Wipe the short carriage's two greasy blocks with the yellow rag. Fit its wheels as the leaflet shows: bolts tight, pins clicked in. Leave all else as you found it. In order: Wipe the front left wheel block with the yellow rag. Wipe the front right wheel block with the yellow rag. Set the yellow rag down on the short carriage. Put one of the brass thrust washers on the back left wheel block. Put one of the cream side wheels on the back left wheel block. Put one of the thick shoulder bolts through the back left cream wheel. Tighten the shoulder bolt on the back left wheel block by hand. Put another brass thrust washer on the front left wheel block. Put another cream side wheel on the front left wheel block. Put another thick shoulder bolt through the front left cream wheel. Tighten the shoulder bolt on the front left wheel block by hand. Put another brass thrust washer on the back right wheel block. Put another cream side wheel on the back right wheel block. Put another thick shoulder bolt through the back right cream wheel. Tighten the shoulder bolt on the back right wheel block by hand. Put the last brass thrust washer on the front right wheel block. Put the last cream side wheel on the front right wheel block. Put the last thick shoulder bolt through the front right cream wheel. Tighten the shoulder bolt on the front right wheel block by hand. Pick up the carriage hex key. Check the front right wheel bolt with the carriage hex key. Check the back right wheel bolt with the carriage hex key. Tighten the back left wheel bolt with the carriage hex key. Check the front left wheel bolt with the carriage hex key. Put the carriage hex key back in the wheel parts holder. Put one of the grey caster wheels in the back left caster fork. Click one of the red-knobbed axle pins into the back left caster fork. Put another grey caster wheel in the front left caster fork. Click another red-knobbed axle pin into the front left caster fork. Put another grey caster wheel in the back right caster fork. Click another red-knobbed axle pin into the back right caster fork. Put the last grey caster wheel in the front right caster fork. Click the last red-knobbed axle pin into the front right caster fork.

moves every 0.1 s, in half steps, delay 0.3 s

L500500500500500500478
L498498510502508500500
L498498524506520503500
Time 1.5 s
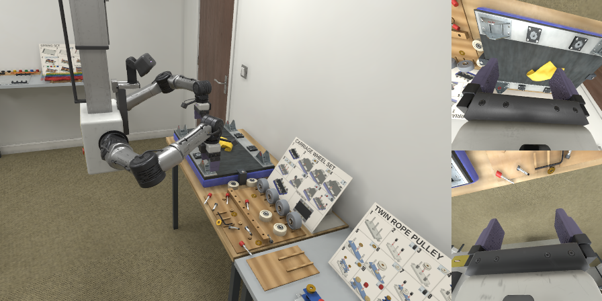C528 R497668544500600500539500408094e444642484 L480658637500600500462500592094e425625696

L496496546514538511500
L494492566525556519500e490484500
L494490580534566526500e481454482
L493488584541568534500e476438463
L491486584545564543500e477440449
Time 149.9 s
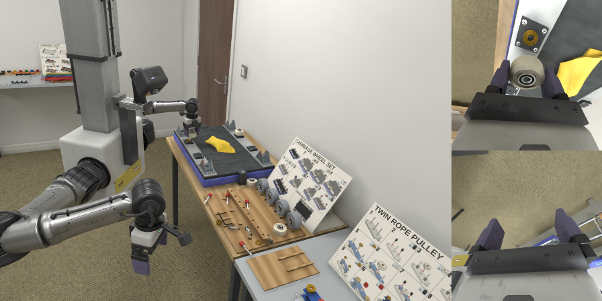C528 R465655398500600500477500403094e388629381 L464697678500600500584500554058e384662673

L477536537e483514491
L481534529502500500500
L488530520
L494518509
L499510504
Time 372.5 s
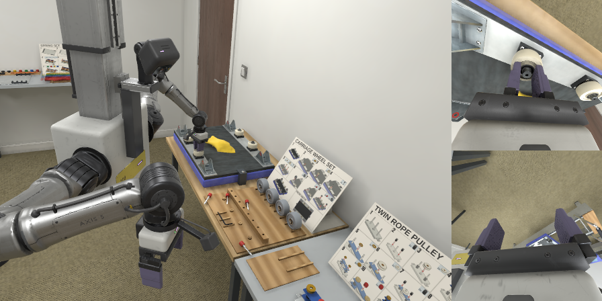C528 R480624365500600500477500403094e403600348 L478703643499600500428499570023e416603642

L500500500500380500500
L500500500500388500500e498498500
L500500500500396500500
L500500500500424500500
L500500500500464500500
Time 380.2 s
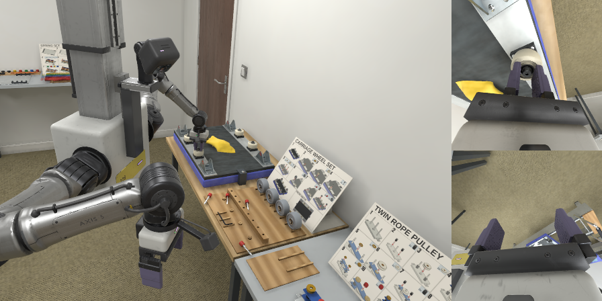C528 R480624365500600500477500403094e403600348 L478702643499600500401499510023e416603642

L502500500500424500500e500500500
L500500498500464500500
hold
hold
hold
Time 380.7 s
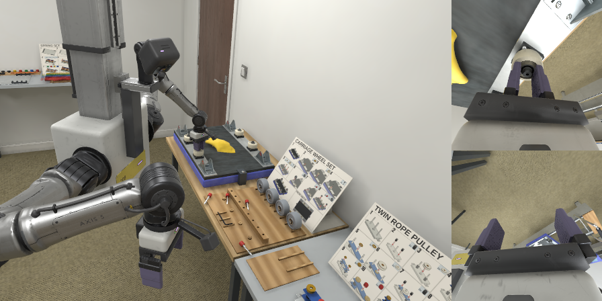C528 R480624365500600500477500403094e403600348 L478702643500600500435500424023e417602642

hold
hold
L500502500
hold
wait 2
L500500500500500500477
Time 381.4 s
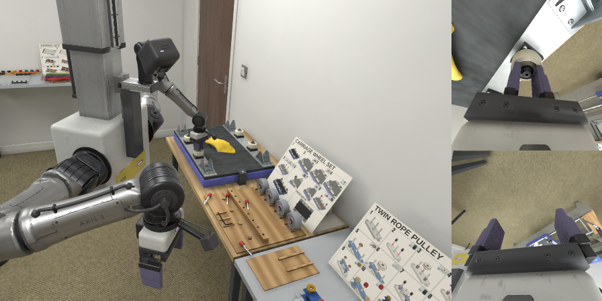C528 R480624365500600500477500403094e403600348 L478703643500600500438500422023e416602642

hold
hold
hold
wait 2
L500500500500520500500
L500500500500556500500
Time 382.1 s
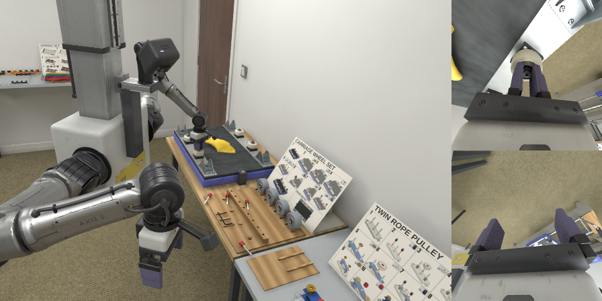C528 R480624365500600500477500403094e403600348 L478703643500600500438500422015e416602642

L500500500500586500500
L500500500500606500500e494504501
L500500500500616500500
L500500500500620500500
L500500502500620500500e498502500
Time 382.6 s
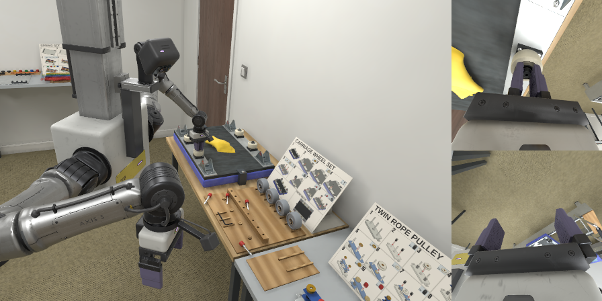C528 R480624365500600500477500403094e403600348 L478703643500600500414500450015e417602642

L500500500500620500500
L500500500500620500500
L500500500500620500500e496504501
L500500500500618500500
L500498500500618500500
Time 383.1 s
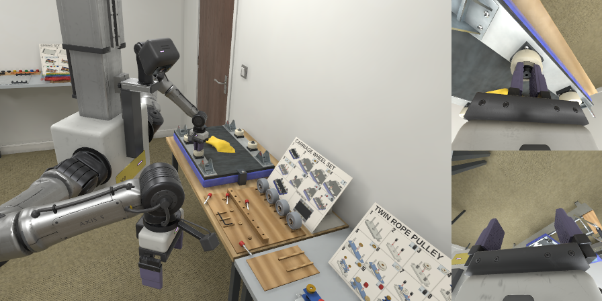C528 R480624365500600500477500403094e403600348 L478703643500600500423500564015e416603642

L500498500500620500500e496502499
L502498500500620500500
L502498500500620500500
L500498500500620500500
L500498500500620500500e496502499
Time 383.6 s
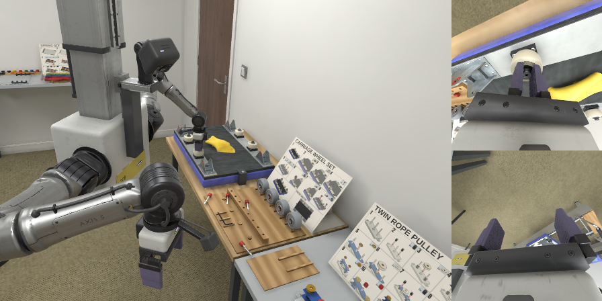C528 R480624365500600500477500403094e403600348 L478703643500600500523500597015e416603642

L500498500500618500500
L500498500500620500500
L500498500500620500500e500502500
L500498500500620500500
L500498500500620500500e494506501
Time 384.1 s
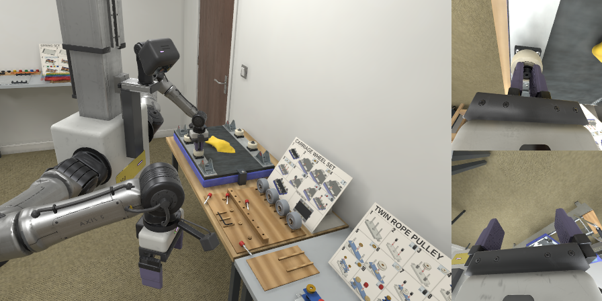C528 R480624365500600500477500403094e403600348 L478703643500600500597500522015e415603642

L500498500500614500500
L500500500500604500500
L500500500500578500500
L500500500500538500500
hold
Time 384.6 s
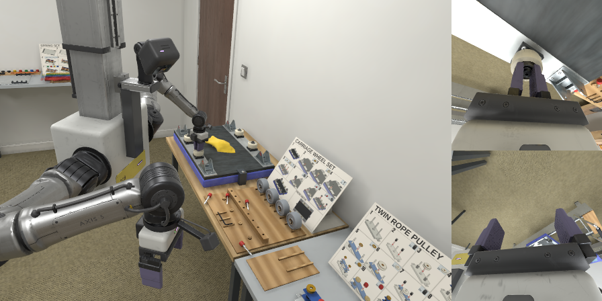C528 R480624365500600500477500403094e403600348 L478703643500600500566500425016e415604643

hold
L500500500500500500512
hold
hold
hold
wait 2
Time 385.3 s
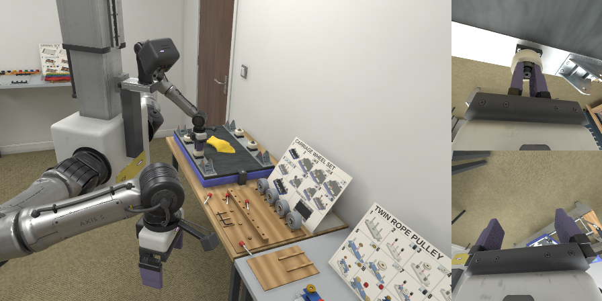C528 R480624365500600500477500403094e403600348 L478703643500600500545500411015e415604642

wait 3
L500498500
L500496500
L500488500
L500482500
L500480500
L500484500
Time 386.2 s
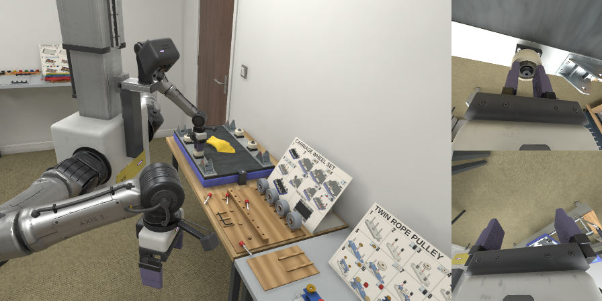C528 R480624365500600500477500403094e403600348 L478702643500600500545500411027e415603642

L500490500
hold
hold
hold
L504496487500504500489
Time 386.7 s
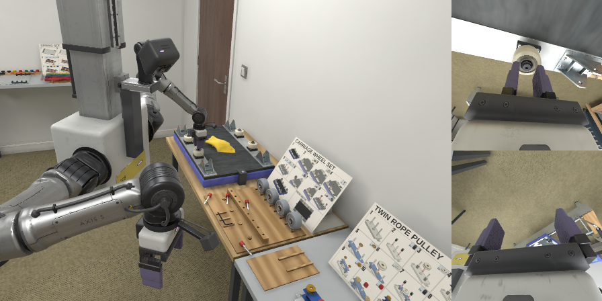C528 R480624365500600500477500403094e403600348 L478698643500600500545500410027e413602642

L512492470500510500500
L525490439500518500500e515508505
L536492413500526500500e529516509
L544494392500530500500e547524512
L548496381500534500500e565532514
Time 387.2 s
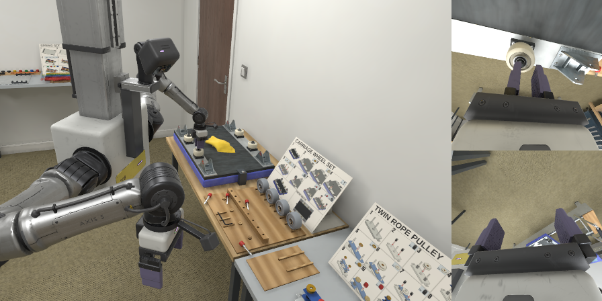C528 R480624365500600500477500403094e403600348 L479697638500600500540500408018e414601642

L549498377500536500500e577542514
L548502379500536500500e587552512
L548508379498534500500e601566504
L550514379498534500500
L548520381500534500500
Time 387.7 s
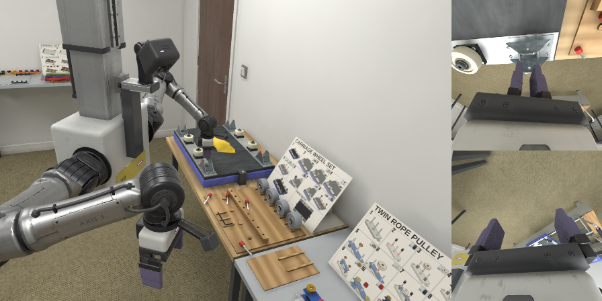C528 R480624365500600500477500403094e403600348 L492696608500600501511500401016e428609645

L548526381500534500500
L548528381500534500500
L548528381500534500500
L548526381500534500500
L548528381498536500500e608568420
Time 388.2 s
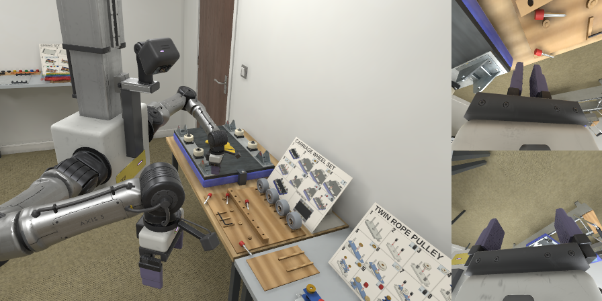C528 R480624365500600500477500403094e403600348 L503700579500600500482500402016e458629642

L548528381498536500500
L547526383500534500500
L546528380500534500500
L546528380500534500500
L546528382500534500500
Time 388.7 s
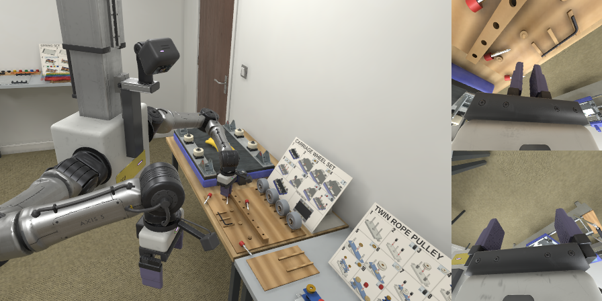C528 R480624365500600500477500403094e403600348 L518708543500600500448500415016e488650623

L547526383498534498500
L547526386498532498500
L541526396498530500500
L533518421498524500500
L521512449500516498500
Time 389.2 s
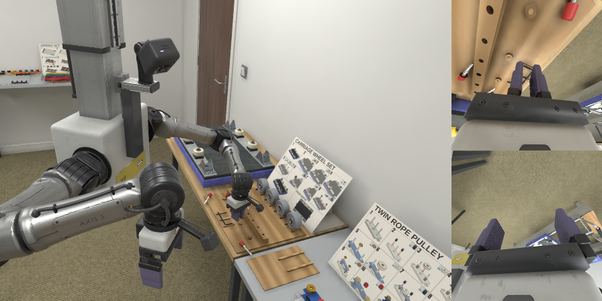C528 R480624365500600500477500403094e403600348 L531715511500600500424500435016e508661593

L510506479
L503502494
L502500502498500500500
hold
hold
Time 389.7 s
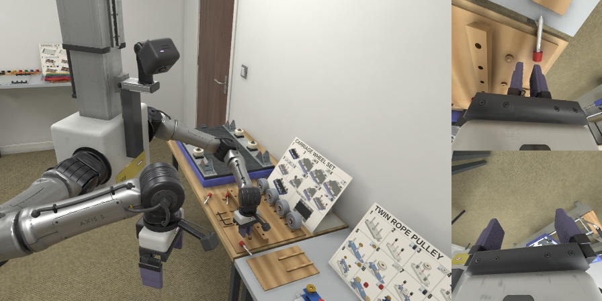C528 R480624365500600500477500403094e403600348 L537719496500600501415500448016e514664573

hold
R500492500e500492500 L500492500e502488500
R500478500e500478500 L500478500e502474498
R500462500e500464500 L500462500e500462500
R500450500e502454500 L500450500e500456500
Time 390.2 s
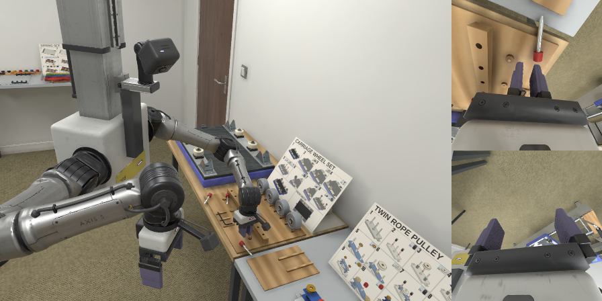C528 R480624365500600500477500403094e403600348 L537719496500600500415500448016e514664574

R500446500e502452502 L500446500e502452500
R500452500e502456502 L500452500e502456500
R500462500e500462500 L500462500e500462498
R500464500e500462500 L500464500e500462498
R500464500e500462500 L500464500e500462498
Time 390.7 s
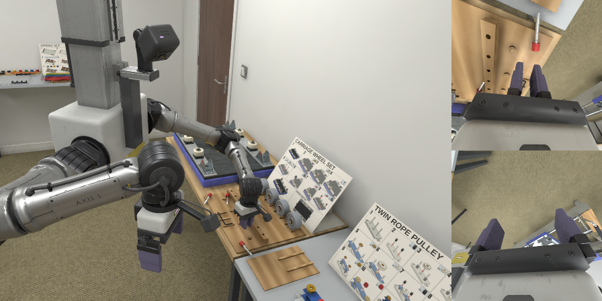C528 R480612365500600500477500403094e403590349 L537707496500600500415500448016e514653574

R502460500e500460500 L502460500e500460500
R500462500e500460500 L502460500e500460500
R500466500e498462500 L500466500e498464498
R500478500e498470498 L498478500e498472498
hold
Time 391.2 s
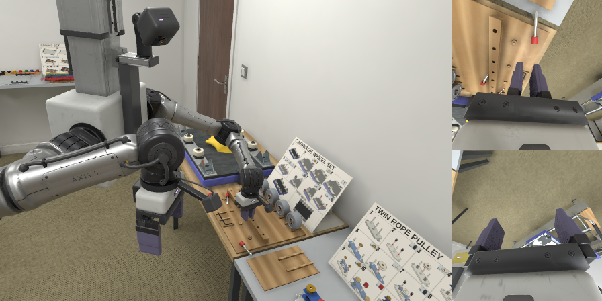C528 R480602365500600500477500403094e403580349 L537697496500600500415500448016e514643574

L500500500
hold
hold
hold
B498502499
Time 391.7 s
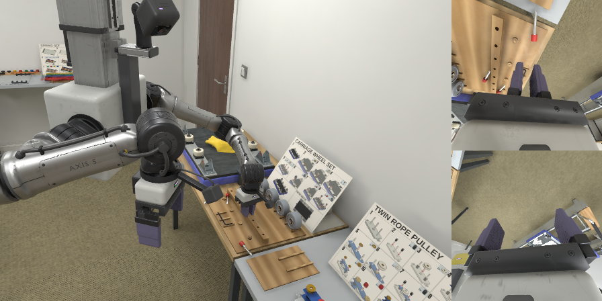C528 R480598365500600500477500403094e403574348 L537693496500600500415500448016e514637574

B493509496
B486519491
B478530485
B471539481
B465545478
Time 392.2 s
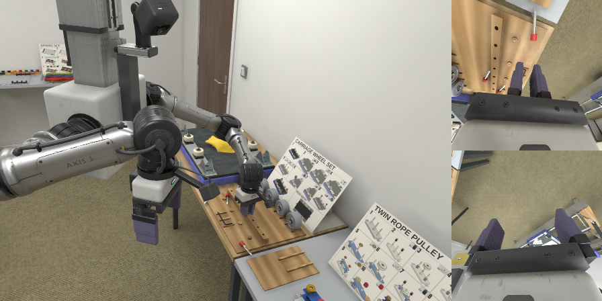C528 R478598367500600500476500403094e401574350 L536693497500600499414500449016e513637575

B462548476
B461548475
B461544477
B465538479
B471531483
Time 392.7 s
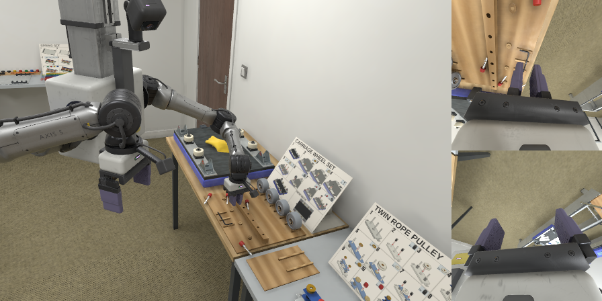C528 R456598389500600500469500405094e380574375 L524693514500600500410500455016e509637591

B479522488
B488513493
hold
hold
hold
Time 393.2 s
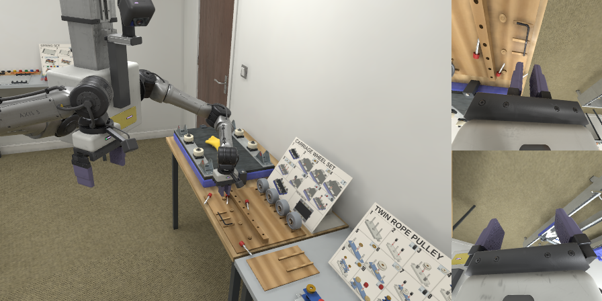C528 R437598407500600500463500407094e359574400 L513693527500600500408500461016e503637607

hold
hold
hold
hold
L504520503
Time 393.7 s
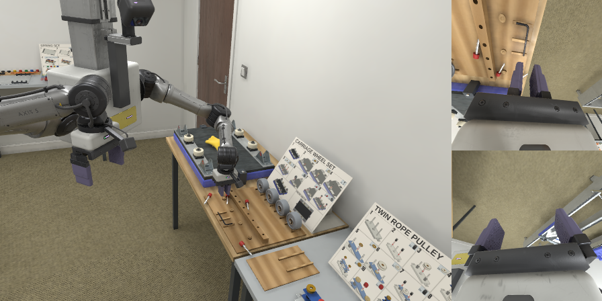C528 R437598407500600500463500407094e358574402 L513693527500600500408500462016e503637607

L507544507
L510574510
L512590512
L510580510
L509556508
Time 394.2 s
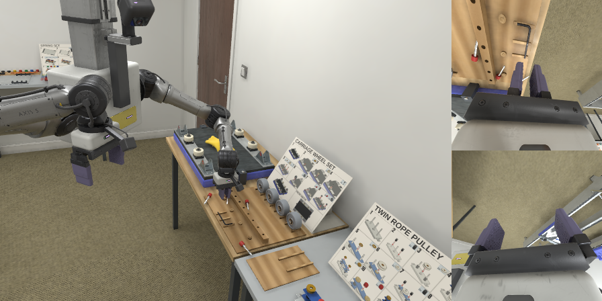C528 R437598407500600500463500407094e358574402 L514699528500600500408500461016e502639608

L506528503
L502510502
hold
hold
hold
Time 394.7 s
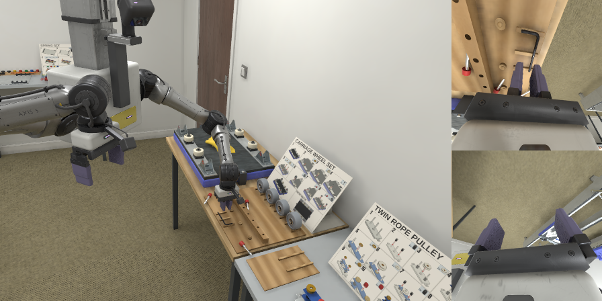C528 R437598407500600500463500407094e358574402 L517715530500600500408500462016e498646606

hold
L500498498
hold
L502500498
hold
L500500500
hold
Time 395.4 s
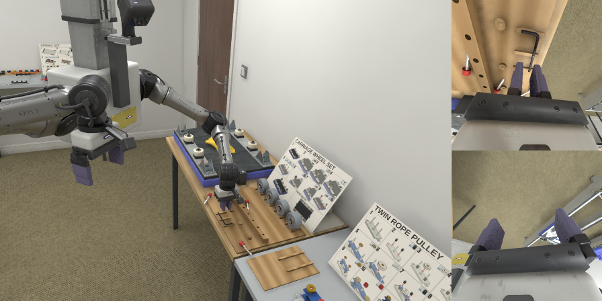C528 R437598407500600500463500407094e358574402 L517715530500600500408500462016e498646606

L498506500
L494516499
L489532496
L485546495
L485550495500498500500
L489544496
